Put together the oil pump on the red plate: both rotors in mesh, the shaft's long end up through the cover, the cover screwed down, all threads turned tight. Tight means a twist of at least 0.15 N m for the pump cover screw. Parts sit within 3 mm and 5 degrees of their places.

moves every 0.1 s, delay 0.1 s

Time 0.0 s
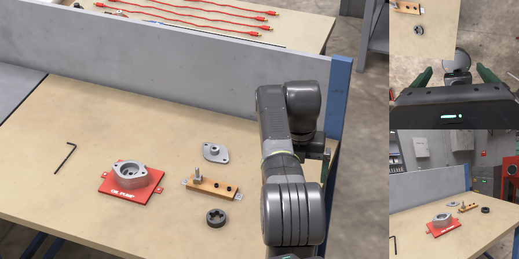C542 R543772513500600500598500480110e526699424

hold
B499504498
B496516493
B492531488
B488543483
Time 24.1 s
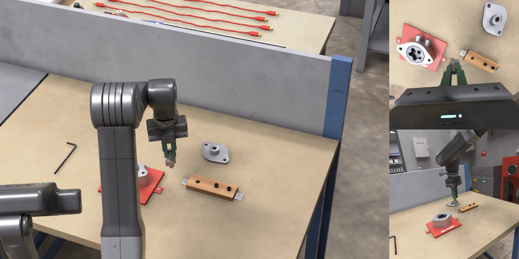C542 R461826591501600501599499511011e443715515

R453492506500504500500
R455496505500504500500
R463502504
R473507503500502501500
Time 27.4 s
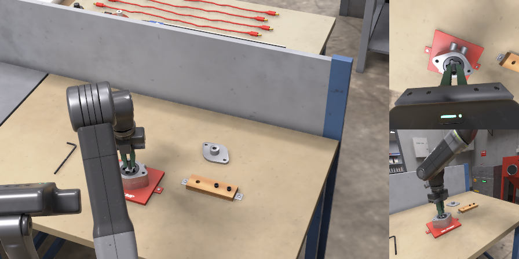C542 R432838594500600500600500503011e430721522

R501499498501500500511
hold
hold
hold
hold
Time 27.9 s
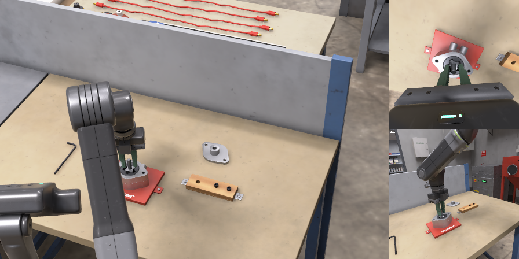C542 R432838594500600501600500503022e430720522

R500499499
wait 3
R501486499
R502474499500499500524
R508473501500497500500
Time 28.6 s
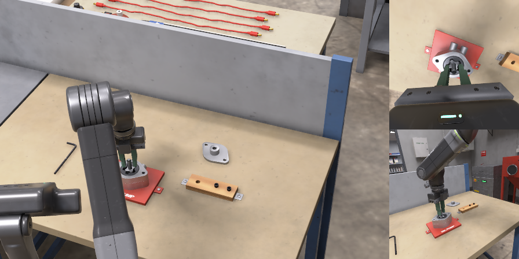C542 R432836594500600501600500503022e430720521

R516480505500494500500
R530489512500488500500
R542496516500482500500
R548502518499475500500
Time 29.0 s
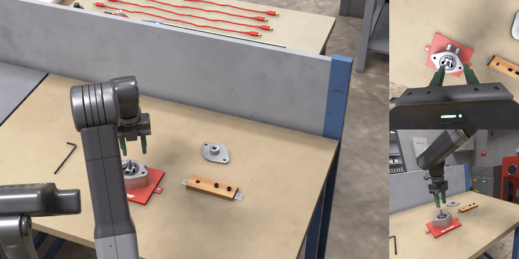C542 R439828597500600501599500513046e434718519

R549506518500469500500
R550508518500464500500
R550508518500462499500
R549509519501462499500
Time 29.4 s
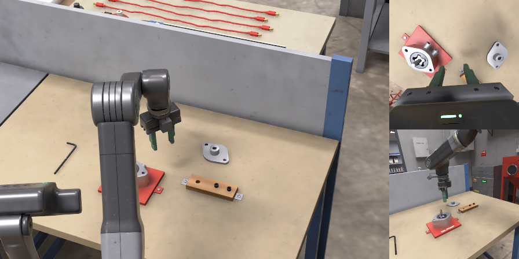C542 R460830606499600500583501555046e444724528

R549509518500463500500
R549510518500468500500
R547513518501474500500
R540517515501481499500
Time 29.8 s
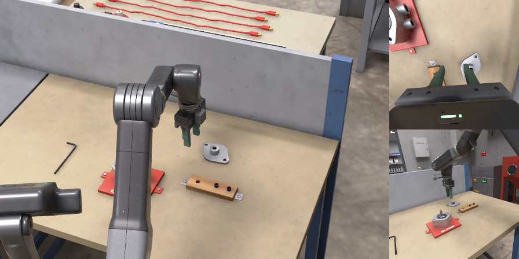C542 R482834616499600499543501590046e454734538

R531519511500487499500
R518516506500493499500
R508512502501497500500
R501507500
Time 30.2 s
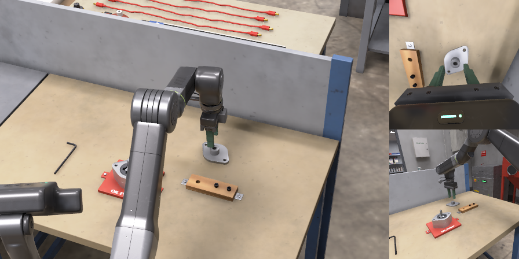C542 R495842621500600499523501597046e462744545

R500504500
hold
R500500499
hold
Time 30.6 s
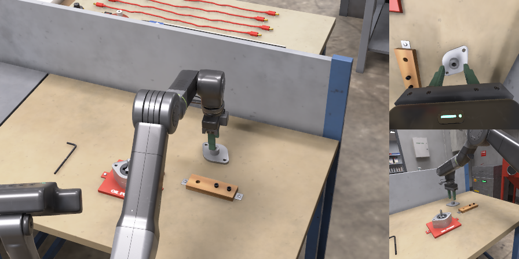C542 R496845622500600500522500598046e462745545

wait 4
R499499499
hold
hold
hold
R501510499
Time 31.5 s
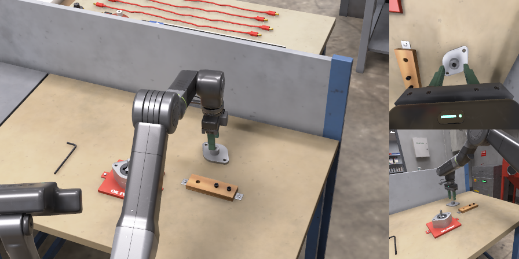C542 R495845622500600500522500597046e462745545

R501521499
R501523499
R500516499
R500509498
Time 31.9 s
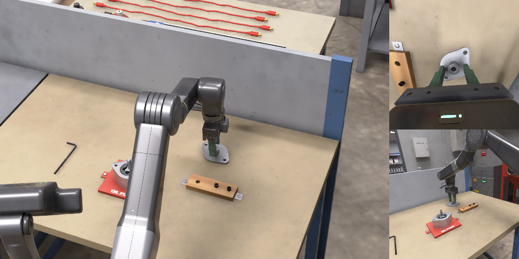C542 R496853622500600500522500597046e463749547

hold
R500499499
R500498499500500500460
R500499499500500500460
R500499499500500500460
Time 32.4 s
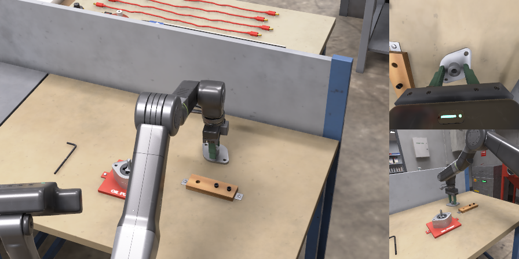C542 R496854622500600500522500597045e463750548

R500499499500500500464
hold
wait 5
R499485499500504500500
R496471498500509500500
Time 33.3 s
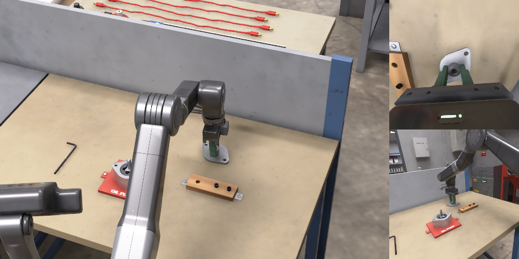C542 R496854622500600499523501597029e463750548

R488459495501522499500
R479456491500535500500
R469460487500545500500
R461469483500550500500
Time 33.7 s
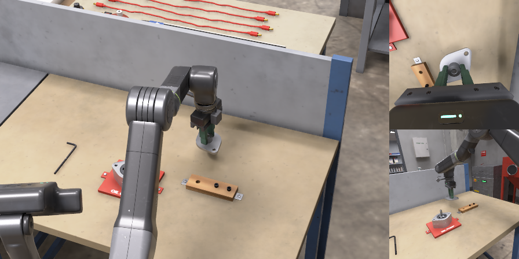C542 R489837619500600500559500580029e459740542

R455478482500552500500
R453484481500553501500
R452488481500554501500
R452488480500554500500
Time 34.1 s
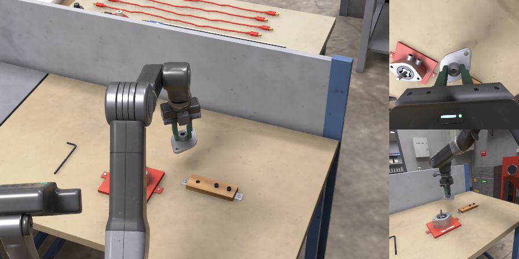C542 R470828611500600500599500514029e449728532

R452488480500553500500
R452489480500553501500
R452491480500553501500
R453494480500552500500
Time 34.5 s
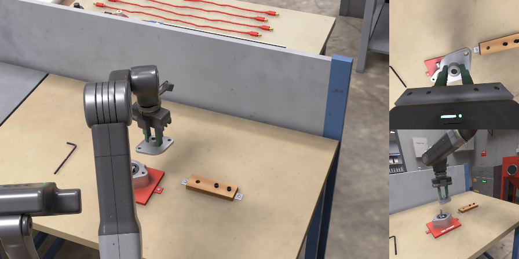C542 R449824602500600500579500438029e439720523

R460500483500544500500
R469505487501533501500
R483509492500519501500
R493509495500508500500
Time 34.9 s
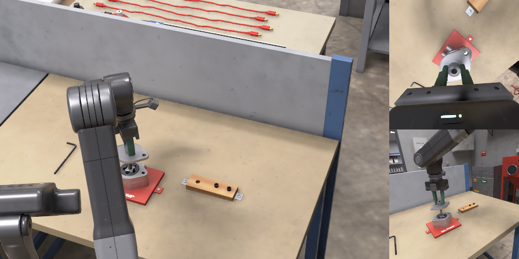C542 R433825595501600500531500405029e432717517

R498507498
R500503498
hold
R500499498
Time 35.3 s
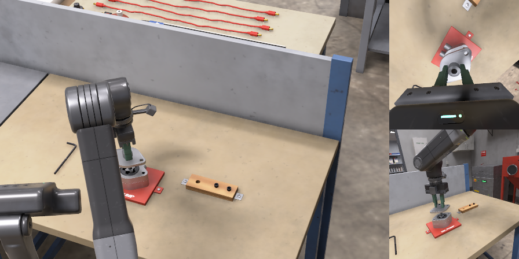C542 R432828595501600500528500404029e431717518

R500499499
hold
hold
hold
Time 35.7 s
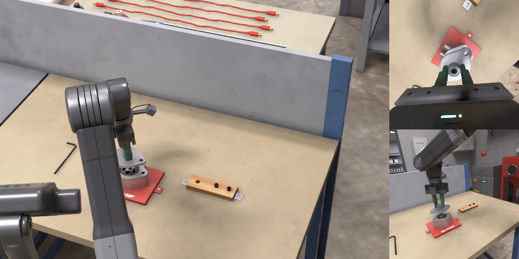C542 R432828595501600500528500404029e431717518

R501498498
R502498498
hold
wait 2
R500500498
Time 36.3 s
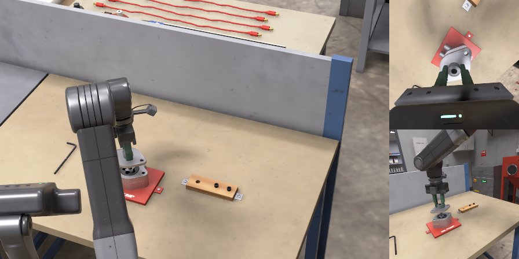C542 R432828595501600500528500404029e431717518

R500502498500500501500
R500503498
R501504498
R500504498
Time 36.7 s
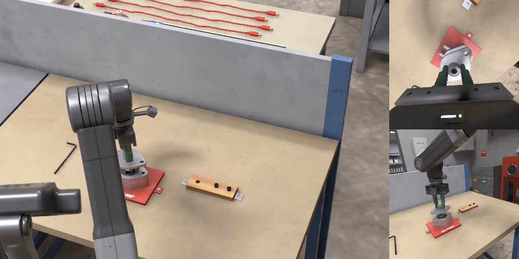C542 R432830594500600500528500404029e431718518

R500504499
R500504499
R501504499
R501504498
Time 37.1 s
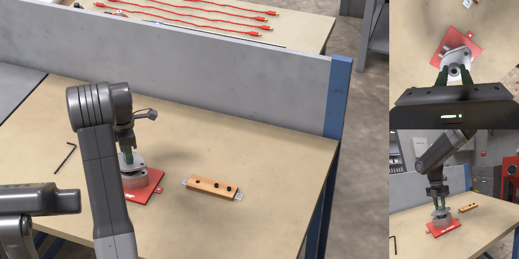C542 R432832594500600500528500404029e431718519

R500504498
R500504499
R500504499
R501504499
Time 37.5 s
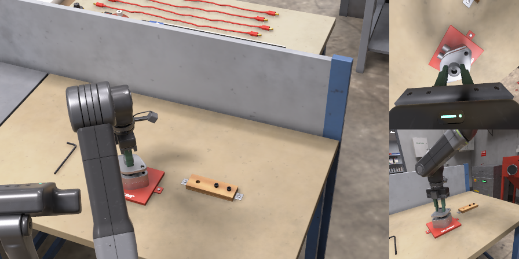C542 R432834594500600500528500404029e430719520

R501504498
R501504498
R500504499
R500503499
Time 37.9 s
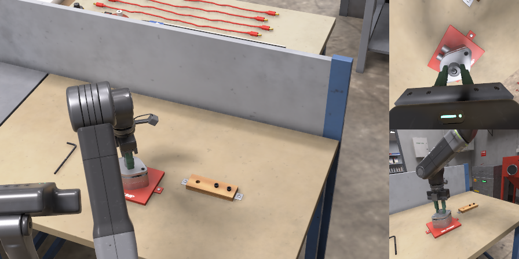C542 R432837594500600500528500404029e430720522

R500503499
R501503499
hold
hold
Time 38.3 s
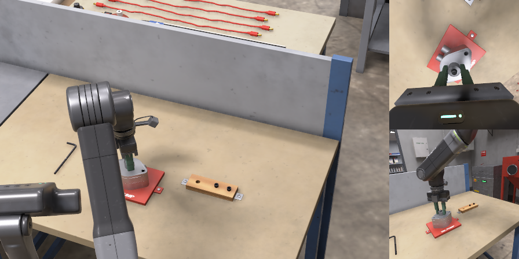C542 R432839594500600500528500404029e430721523

R500500498500501500511
hold
hold
hold
hold
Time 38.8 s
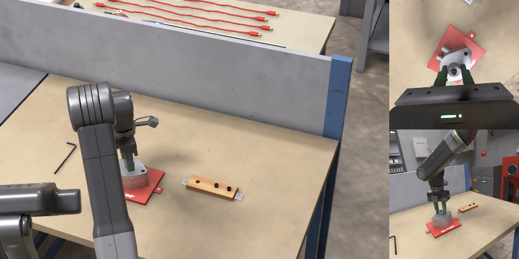C542 R432839594500600500527500404040e430721523

hold
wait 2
R501485499
R502472499500499500485
R508471497500493500500
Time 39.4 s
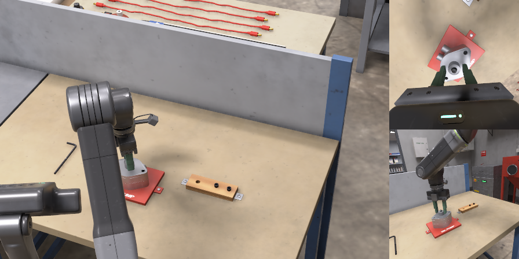C542 R432835594500600500527500404040e430720522

R516479495500485500500
R530488493500473500500
R542496490500462500500
R548503489500455500500
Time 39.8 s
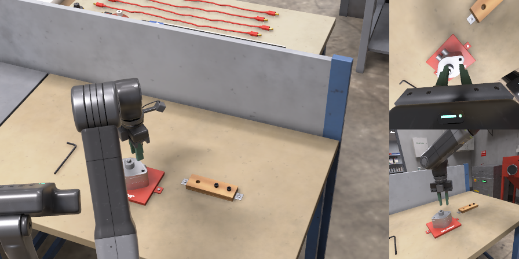C542 R442827593500600500555500417025e434716517

R550506489500451500500
R550508489500450500500
R550509488500450500500
R550509488500450499500
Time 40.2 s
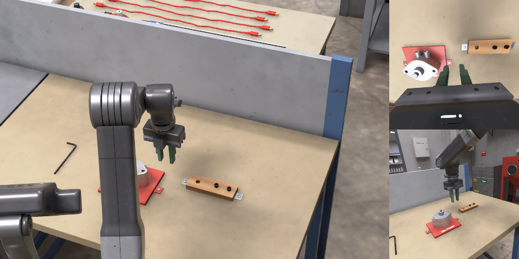C542 R463831589499600500597501475025e444716517

R549509488501450499500
R548511489501450500500
R547514489500452500500
R540517491500461499500
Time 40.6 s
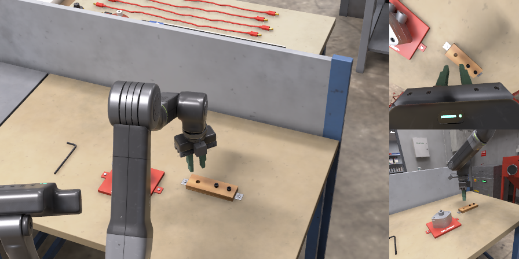C542 R485835585499600500588501548025e454718519

R530519493500471499500
R517516495500484499500
R507512497500494499500
R501507499
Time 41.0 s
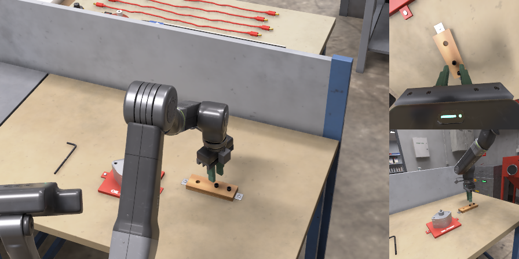C542 R496843583500600500565501576025e462722523

R500504499
hold
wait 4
R499500500
hold
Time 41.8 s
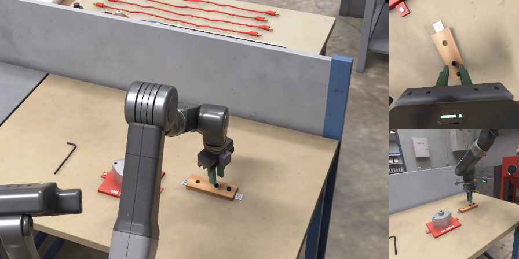C542 R497845583500600500565500576025e462723524

hold
R499499499
hold
R499501499
R500508499
R500515499
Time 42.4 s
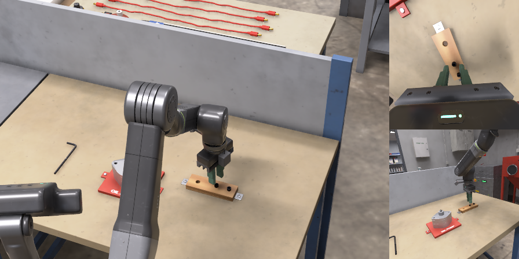C542 R496845583500600500565500576025e462723524

R500515499501500500500
R499511499
R499506498
hold
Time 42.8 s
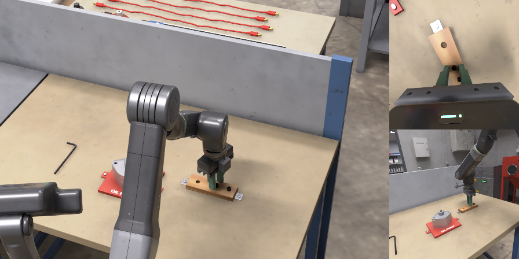C542 R496851583500600500565500576025e463726527

hold
R500499499500500500475
hold
hold
hold
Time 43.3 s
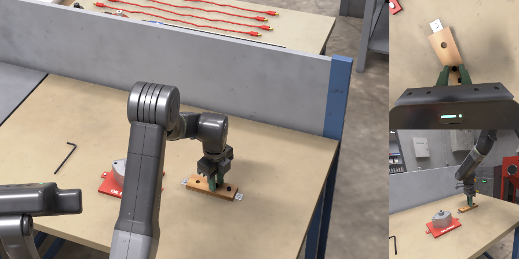C542 R496852583500600500565500576020e463726527

hold
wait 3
R500490500
R499479500500499500500
R494472500500493500500
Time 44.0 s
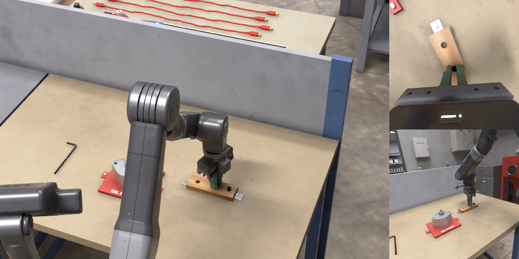C542 R496850583500600500565500576012e463725527

R488470501500485500500
R477472503500472500500
R467475504500461500500
R461480505500454500500
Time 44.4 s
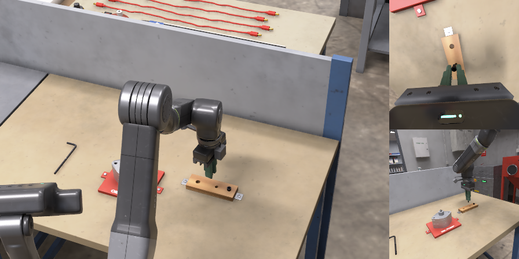C542 R491838583500600500545500589012e458720520

R458485505500451501500
R456488505500449501500
R456490505500449500500
R456491506500450500500
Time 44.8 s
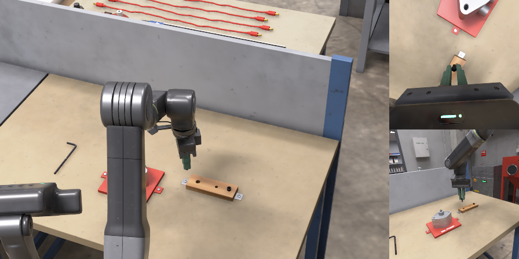C542 R473831586500600500473500596012e449716516

R456492506500450500500
R457494505500450501500
R460498504500453501500
R468504504501463501500
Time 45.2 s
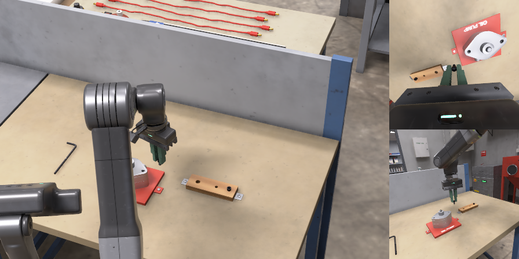C542 R453828588500600500414500551012e440714514

R477508503501474500500
R488510501500486500500
R496510499
R500507499500499501500
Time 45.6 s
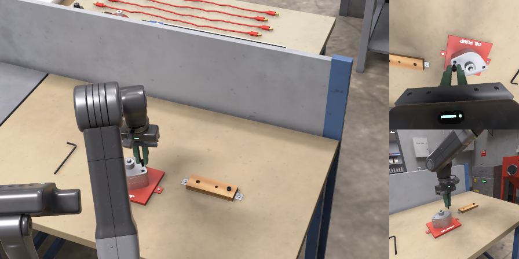C542 R443831589500600500401500512012e436716516

R500503499
hold
R500500498
hold
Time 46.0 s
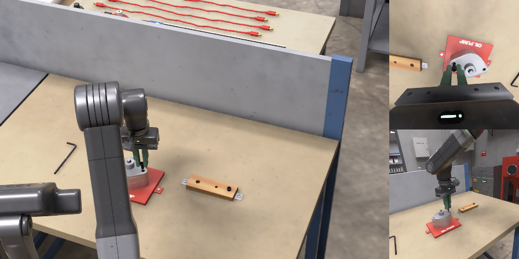C542 R442834589499600500401499511012e435717518

hold
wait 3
R501499498
hold
hold
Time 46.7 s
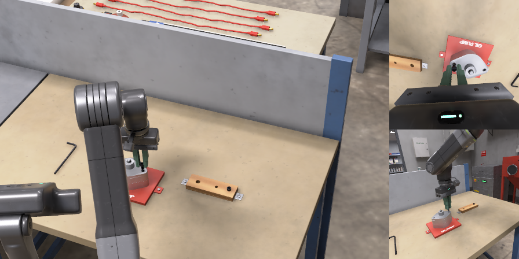C542 R442834589499600500401500511012e435717518

hold
R500500499
R500501499501500499500
R500503499
R500504499
R500504499
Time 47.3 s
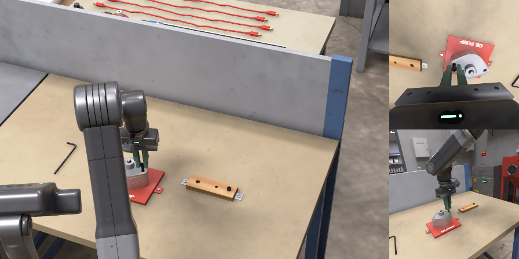C542 R442835589500600500401500511012e435717518

R500504499
R500503499
R500503499
R500502498
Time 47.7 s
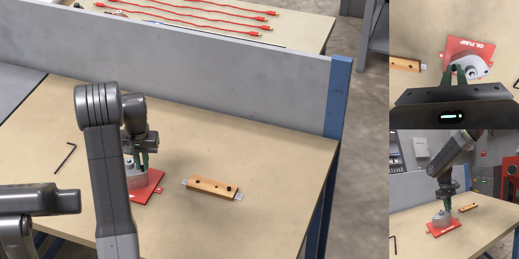C542 R442837589500600500401500511012e435718519

R500501499
hold
hold
R500500499500523500500
R500499499500546500500
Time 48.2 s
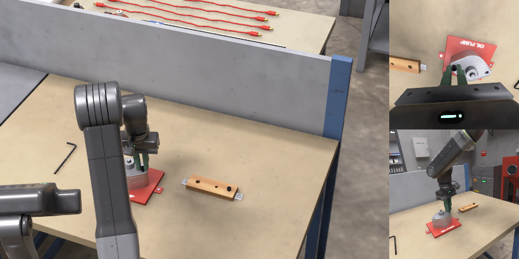C542 R442837589500600500401500511012e435718519

R500499499500554500500
R500499499500555500500
R500499499501555500500
R500499499501555500500
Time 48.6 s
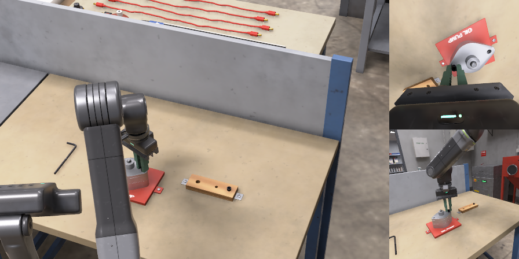C542 R442838589501600500435500576012e435718520

R500499499500554501500
R500499500500554501500
R500499500501555500500
R500499500501555500500
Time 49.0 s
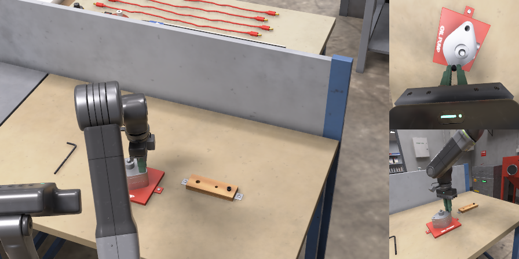C542 R442838589500600500512500599012e435718520

R500499500501555500500
R500499500501555500500
R500499500501554500500
R500499500501554501500
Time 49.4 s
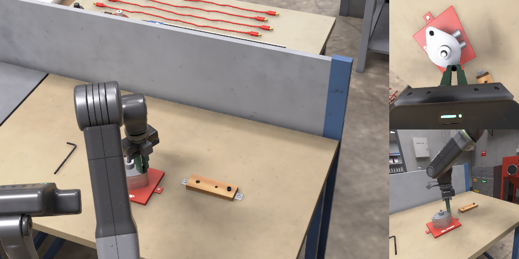C542 R442838589501600500582499558012e435718520

R500499500501555501500
R500499500501555500500
R501499500500554500500
R501499500501554500500
